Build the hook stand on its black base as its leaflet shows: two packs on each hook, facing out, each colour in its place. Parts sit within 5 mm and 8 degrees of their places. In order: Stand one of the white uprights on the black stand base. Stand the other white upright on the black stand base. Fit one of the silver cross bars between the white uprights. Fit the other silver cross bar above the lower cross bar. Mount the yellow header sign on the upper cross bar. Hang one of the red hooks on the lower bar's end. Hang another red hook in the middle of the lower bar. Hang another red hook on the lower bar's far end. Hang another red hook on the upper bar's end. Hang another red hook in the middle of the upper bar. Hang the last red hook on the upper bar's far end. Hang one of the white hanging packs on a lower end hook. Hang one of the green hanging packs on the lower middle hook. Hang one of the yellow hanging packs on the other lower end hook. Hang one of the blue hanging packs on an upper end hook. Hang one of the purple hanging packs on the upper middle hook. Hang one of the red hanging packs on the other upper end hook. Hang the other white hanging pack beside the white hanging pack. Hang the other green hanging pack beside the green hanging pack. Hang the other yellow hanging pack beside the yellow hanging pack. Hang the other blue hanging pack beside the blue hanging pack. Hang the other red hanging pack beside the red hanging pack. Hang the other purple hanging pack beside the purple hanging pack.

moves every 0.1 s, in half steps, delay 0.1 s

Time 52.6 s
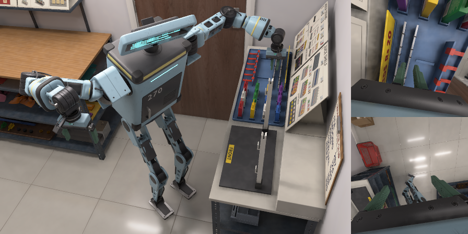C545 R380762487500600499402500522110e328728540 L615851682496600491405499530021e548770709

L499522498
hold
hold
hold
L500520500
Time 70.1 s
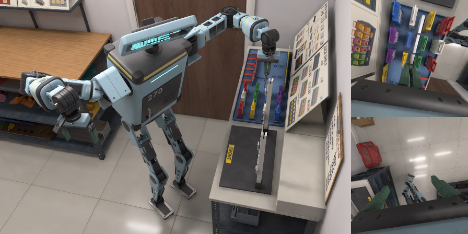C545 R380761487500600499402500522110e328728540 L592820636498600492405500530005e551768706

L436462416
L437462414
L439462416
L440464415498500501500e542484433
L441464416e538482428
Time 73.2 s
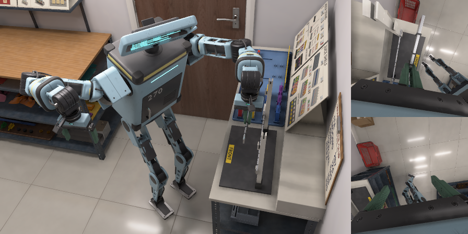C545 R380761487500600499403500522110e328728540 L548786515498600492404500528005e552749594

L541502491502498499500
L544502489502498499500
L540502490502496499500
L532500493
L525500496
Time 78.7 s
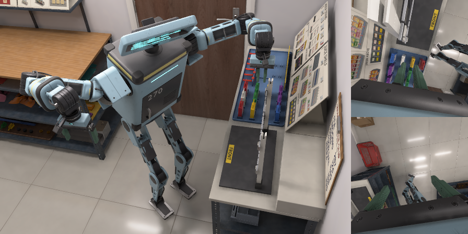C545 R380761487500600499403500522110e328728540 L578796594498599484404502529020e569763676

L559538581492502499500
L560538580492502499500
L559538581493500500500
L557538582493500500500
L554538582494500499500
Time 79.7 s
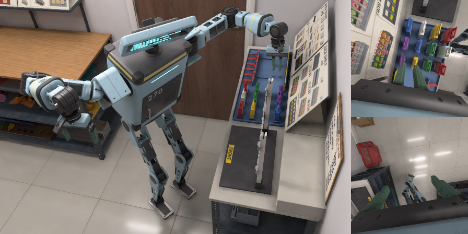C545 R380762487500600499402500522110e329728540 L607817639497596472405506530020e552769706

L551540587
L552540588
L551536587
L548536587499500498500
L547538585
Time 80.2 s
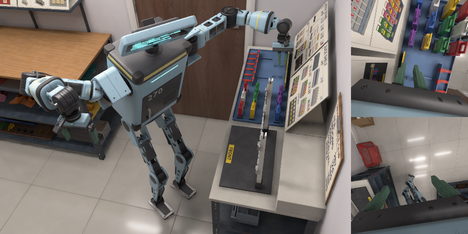C545 R380761487500600499403500522110e328728540 L621827663497595470405507530020e551769706

L544542577
L534550555
L523556530
L512552509
L505542496
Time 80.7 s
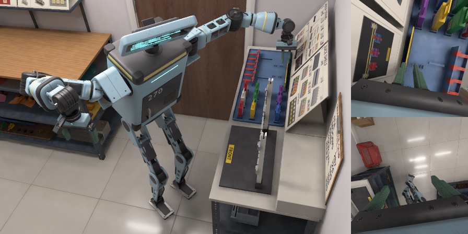C545 R380761487500600499403500522110e328728540 L630838680498595470405507530020e557771699

L501524494
hold
hold
hold
L501518492500500503500
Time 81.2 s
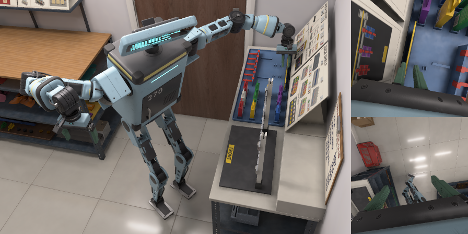C545 R380761487500600499402500522110e328728540 L631845680498595470405508530020e558772697

L504538485501500504500
L502544483502500503500
L500536490
L499520496
hold
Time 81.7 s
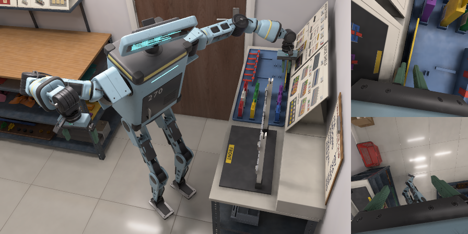C545 R380761487500600499402500522110e328728540 L632853678496596471405505530020e561775693

hold
L500500500500500500480
hold
hold
hold
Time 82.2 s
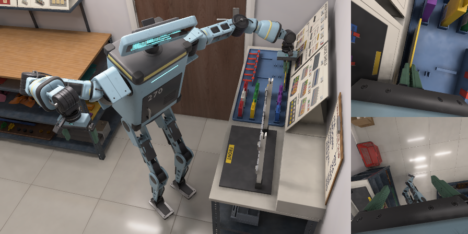C545 R380761487500600499403500522110e328728540 L632854677496596471405506530003e562775692

hold
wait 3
L497500500
hold
hold
L497472502
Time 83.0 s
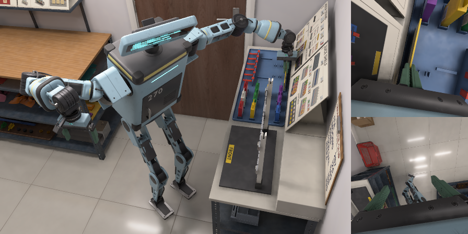C545 R380761487500600499403500522110e328728540 L632854677497595470405506530003e561775693

L494440502
L485414506
L474400505
L464400492
Re498500501 L457408473e461496545
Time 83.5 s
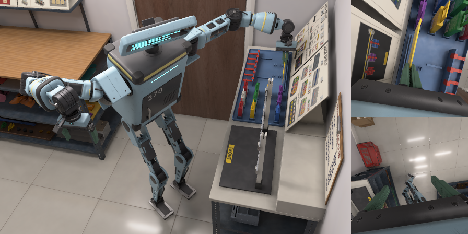C545 R380761487500600499402500522110e328728540 L627834678497596471405506530003e555770701

L450428447
L445444424
L445458414501500502500
L445462411
L444464410
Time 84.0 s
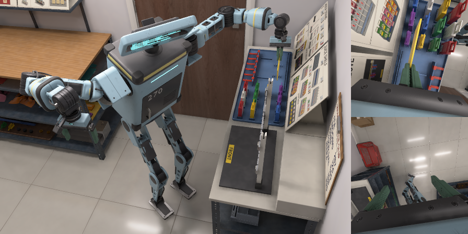C545 R380761487500600499403500522110e328728540 L614818660496596471405505529003e547769710

L444462410
L444462410
L445462411500500503500
L443462412
L443460412
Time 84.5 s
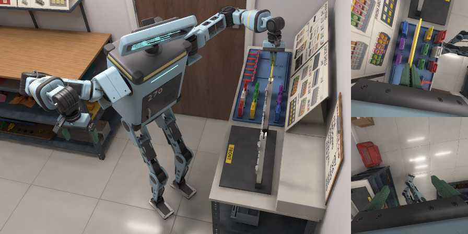C545 R380761487500600499403500522110e328728540 L599808636496596471404504529003e549768708

L446458413
L446458413500500503500
L446456416
L446454416
L446450416e540484440
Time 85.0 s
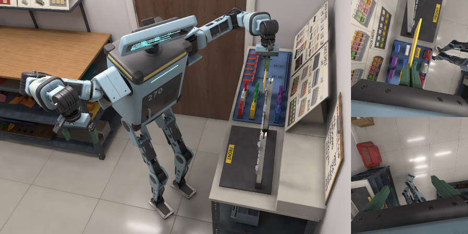C545 R380761487500600499403500522110e328728540 L585796613495596472404503529003e558766697

L446450416500500503500e538474434
L449450416
L452452413
L453452412
L455454411
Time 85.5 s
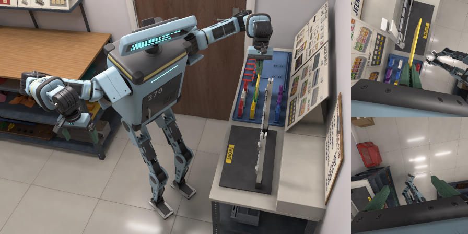C545 R380761487500600499402500522110e328728540 L572783590494596472404502529003e568760678

L457454410500500503500
L455454408
L455454408e501456402
L455456408500500500500
L457456410
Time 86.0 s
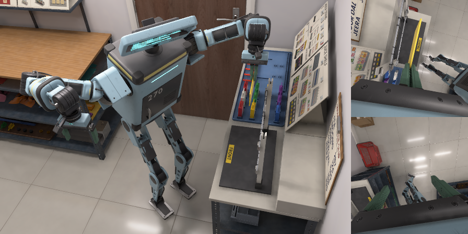C545 R380761487499600499403500522110e328728540 L560771565493596472404501529003e572751652

L458458409
L458458409
L457458407498500501500
L459460406e457462410
L465466408500498500500e449464410
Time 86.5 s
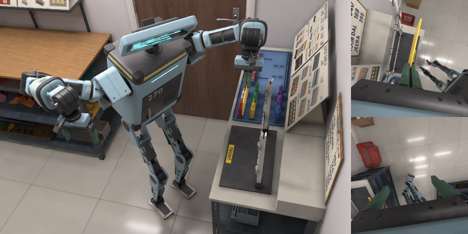C545 R380761487499600499403500522110e328728540 L549759540492596472404500529003e566741625

L475480411e449476416
L486498415500500500500e452490423
L496504432
L501508454
L503502478
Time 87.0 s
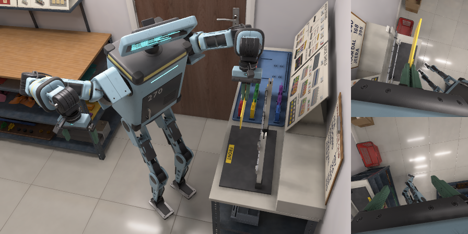C545 R380762487499600499402500522110e328728540 L545756520492596473404500528003e554736604

hold
hold
L500500500
L502500499
L516500495501500502500
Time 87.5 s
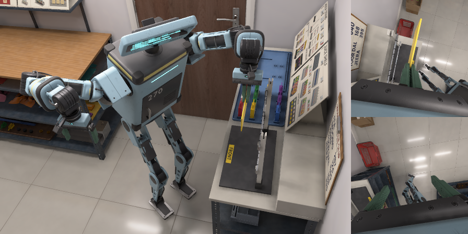C545 R380761487500600499403500522110e328728540 L545756517492596472404501528003e552736602

L534502489
L545504486
L551504484
L554504484
L551504484502498499500
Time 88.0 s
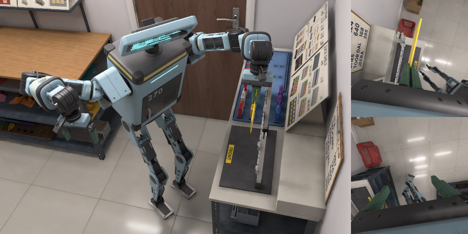C545 R380761487500600499402500522110e328728540 L556757514491596472404499528003e550737598

L540504487
L531504491
L524504495500500500500
L518506494
L509510496
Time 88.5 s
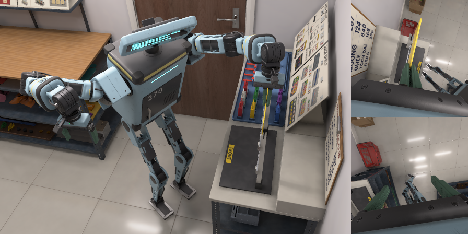C545 R380761487500600499402500522110e328728540 L565758511491596473404499528003e543737591

L504512499
L503516500
L501520502
L500524500
L500522500
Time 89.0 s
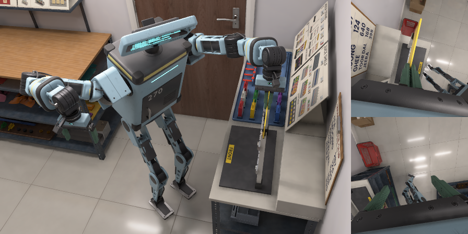C545 R380761487500600499403500522110e328728540 L566762511492596473404500527003e544739591

L500518500
L498514501
hold
hold
L500504500
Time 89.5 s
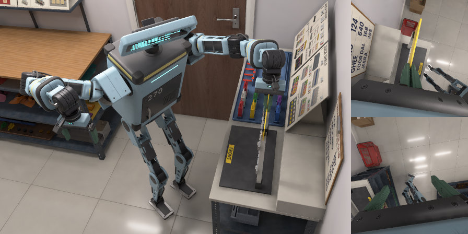C545 R380761487500600499403500522110e328728540 L566766511492596472404499527003e548742594

hold
L500504500502500499517
hold
hold
hold
hold
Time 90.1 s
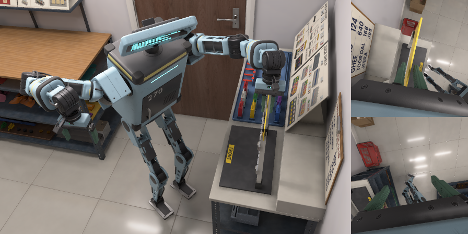C545 R380762487500600499402500522110e328728540 L566766511492596473404500527020e548742594

hold
hold
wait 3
L502500499
hold
hold
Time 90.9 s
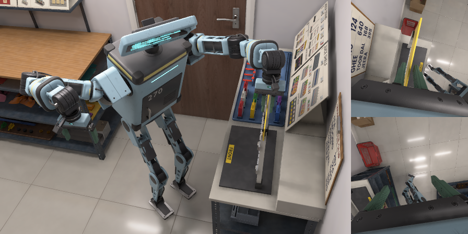C545 R380761487500600499403500522110e328728540 L566766511492596473404500528020e548742593

hold
L500474507
L499450516
L487446525e502466519
L471460532
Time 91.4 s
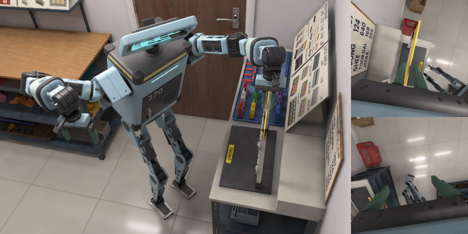C545 R380761487500600499402500522110e328728540 L566761512492596473404500527020e547739593

L457476540
L445490547500498500500
L455502559500492500506
L474512578501486502500e553508580
L499526591502480503500e555516592
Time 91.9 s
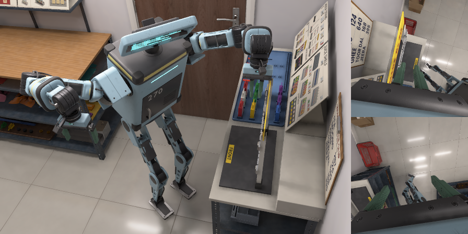C545 R380762487500600499403500522110e328728540 L555755523493596472403500525026e556737607

L519534598504476505500e551522597
L531544600504474505500e545530596
L532540601504474505500e537530602
L532542601504474505500e529528604
L533544600504474505500
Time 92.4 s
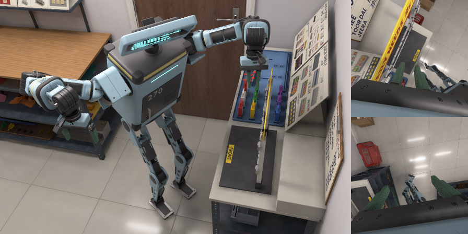C545 R380761487500600499403500522110e328728540 L559764549496596473400497504026e569743634

L532544599502474506500
L534546597501476504500
L534550597501476504500
L533550596501478504500
L533552593501480504500
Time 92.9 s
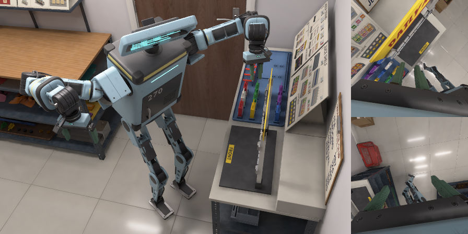C545 R380761487500600499403500522110e328728540 L567777576499596473402493480026e572753662

L535554592499480506500
L535558592498480507500
L534560587496480505500
L531562587497480502500
L528562589497478500500
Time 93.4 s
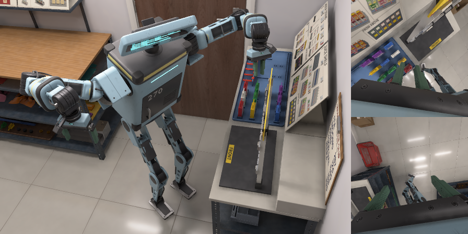C545 R380761487500600499403500522110e328728540 L575792601499596471408487462026e564764689

L522560591496476498500
L517558592496474495500e427524586
L515558596497470492500e418526580
L513558596498468491500e413524574
L509558598500468490500e410520563
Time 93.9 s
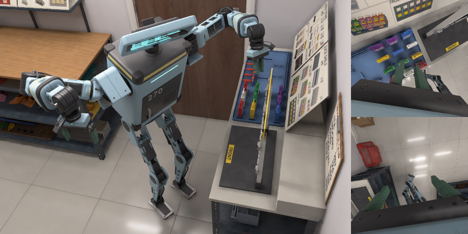C545 R380761487500600499402500522110e328728540 L580808626509594468419488442026e545771712

L508556600499466488500
L505554599499466488500
L503554600500464487500
L501550594502466486500e407514530
L499546588500468487500e413514524
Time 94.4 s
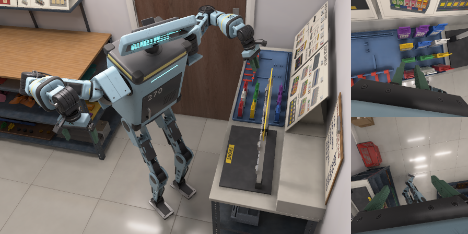C545 R380761487500600499403500522110e328728540 L582824652528592473441495420026e518774727

L498536574500474490500e428514514
L498524554501480492500
L499518531502488496500
hold
L501502504500498500500
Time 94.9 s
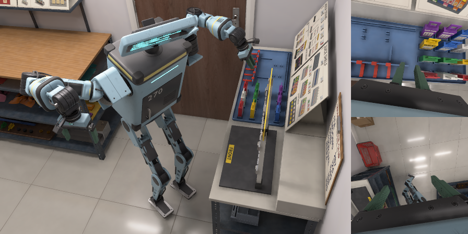C545 R380762487500600499402500522110e329728540 L581832669541589481459500409026e501777731

L501500502
hold
B501498505
B503494519
B505489534
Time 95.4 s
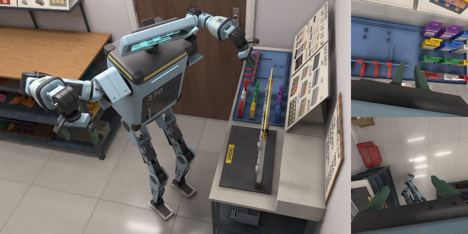C545 R381761487500600499402500522110e329728539 L581833670541589482460500408026e501777731

B506486539
B505488532
B503494516
hold
hold
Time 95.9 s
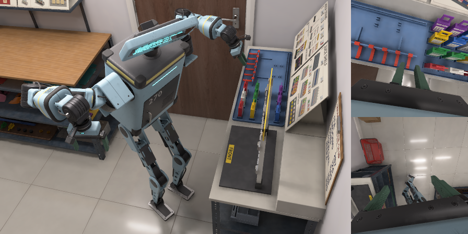C545 R392762475500600500401500511110e335728522 L571832679543589486470500405026e485777731

hold
hold
hold
hold
hold
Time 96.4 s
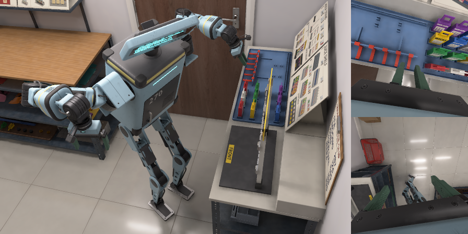C545 R392762476500600499401500511110e335728523 L572832679543589486470500405026e486777731

L503522498
L505544494
L507562492e518516497
L508570491e518526497
L508570491
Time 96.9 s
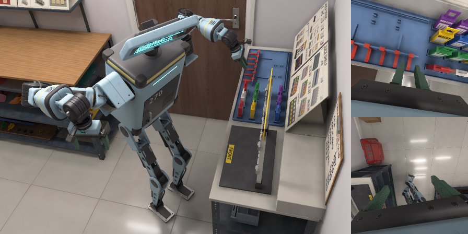C545 R392762476500600499401500511110e335728523 L573841678543589486470500405026e488779731

L507564492
L504550495
L503534498e510512497
L502518499e506514495
hold
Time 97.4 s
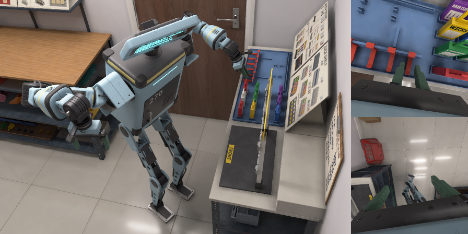C545 R392761476500600499401500511110e335728523 L574855677543589486470500405026e493783730

hold
L500498500
L502502499
L509518496
L517534492501502502500
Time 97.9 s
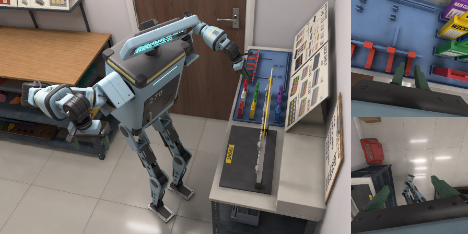C545 R392761476500600499401500511110e335728523 L574857676543589486470500405026e494784730

L518536491
L515532496
L509518498
hold
hold
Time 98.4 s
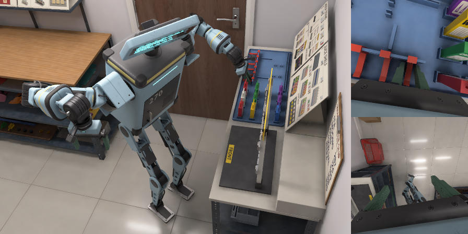C545 R392761476500600499401500511110e335728523 L578865675542590486469500405026e501786728

L500500500500500500474
hold
L500500500
hold
hold
hold
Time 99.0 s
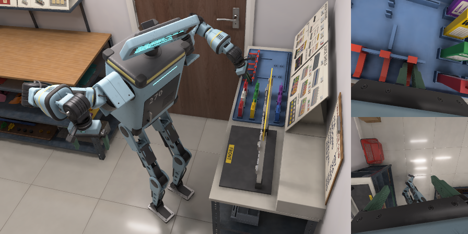C545 R392761476500600499401500511110e335728523 L578865675542590486469500405013e501786728

L500472500e488496504
L499442496e484492505
L501422482e497486502
L507418462e519484498
L512426436500500503500e548488491
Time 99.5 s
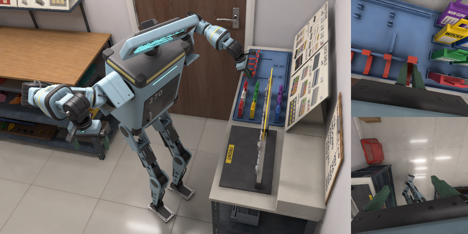C545 R392761476500600499401500511110e335728523 L578852673542590486469500405013e499784729

L516436415e575492480
L517444404500498503500e594488471
L515446398e602482463
L510450397500500503500e602478453
L506454395
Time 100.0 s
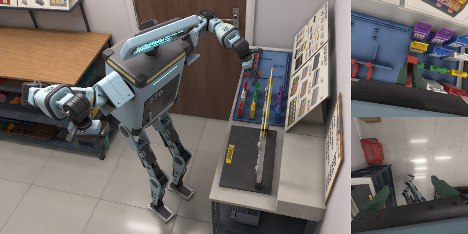C545 R392761476500600499401500511110e335728523 L582837652541590487470499405013e519780723

L501458396500500503500
L497462394
L491470392
L485478391498500501500
L475486391
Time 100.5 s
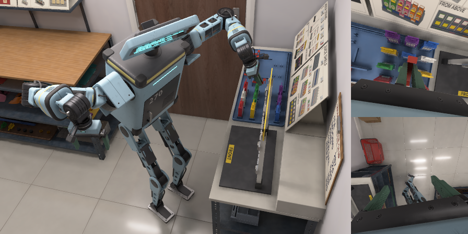C545 R392761476500600499401500511110e335728523 L583826624539591487470499405013e545770705

L466496393e565456393
L457508397e555460388
L454514399
L449518400500500500500
L449514400499498498500
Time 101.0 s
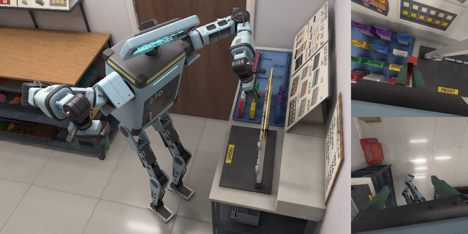C545 R392762476500600499401500511110e335728522 L573827593539591488471500404013e563759676

L448514399e518488371
L451510396e507488374
L453506395e498492378
L454506397e489500380
L455502398e480502387
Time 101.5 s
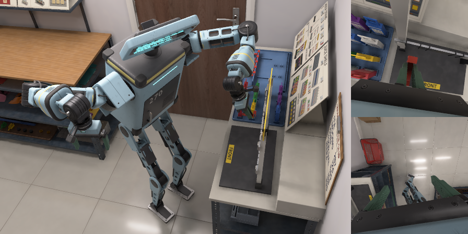C545 R392762476500600499401500511110e335728522 L560829565540591489472500404013e567757642

L457500397e473504392
L459496396e466506395
L458500399e460512397
L459494396e453506405
L460496397
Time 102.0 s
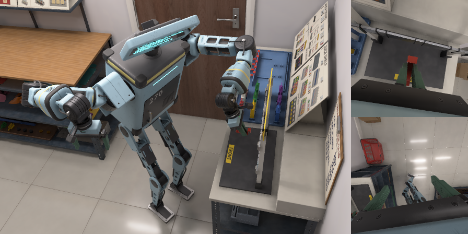C545 R392761476500600499401500511110e335728523 L550829537540591489472501404013e559758613

L464494399
L473498405
L499502416
L524504432
L537508452e471512469
